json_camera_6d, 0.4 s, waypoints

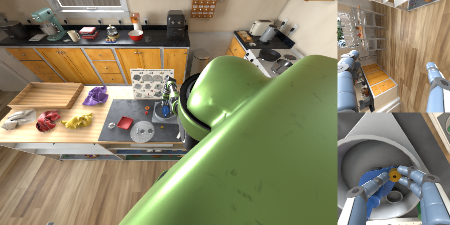R -27 -77 1079, 0 56 83, 60 -66 45, 15, tips 0 -17 145, 12 16 146, -12 16 146. L -544 516 442, -82 25 52, 56 51 65, 126, tips 0 75 145, 12 -74 147, -12 -74 147. Base. Head -54 56. Camera 922, 0 -56 -83
{"right": {"position": [-0.027, -0.077, 1.079], "rotation": [-0.800, -0.499, 0.335, 0.601, -0.662, 0.449], "gripper": 0.015, "thumb": [0.000, -0.017, 0.145], "index": [0.012, 0.016, 0.146], "middle": [-0.012, 0.016, 0.146]}, "left": {"position": [-0.544, 0.516, 0.442], "rotation": [0.108, -0.822, 0.559, 0.565, 0.514, 0.646], "gripper": 0.126, "thumb": [0.000, 0.075, 0.145], "index": [0.012, -0.074, 0.147], "middle": [-0.012, -0.074, 0.147]}, "base": [0.000, 0.000, 0.000], "head": [-0.938, 0.974]}

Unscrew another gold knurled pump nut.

{"right": {"position": [-0.026, -0.078, 1.080], "rotation": [-0.550, -0.692, 0.468, 0.835, -0.454, 0.310], "gripper": 0.017, "thumb": [0.000, -0.018, 0.145], "index": [0.012, 0.017, 0.146], "middle": [-0.012, 0.017, 0.146]}, "left": {"position": [-0.545, 0.516, 0.442], "rotation": [0.108, -0.822, 0.559, 0.565, 0.513, 0.646], "gripper": 0.126, "thumb": [0.000, 0.075, 0.145], "index": [0.012, -0.074, 0.147], "middle": [-0.012, -0.074, 0.147]}, "base": [0.000, 0.000, 0.000], "head": [-0.937, 0.974]}
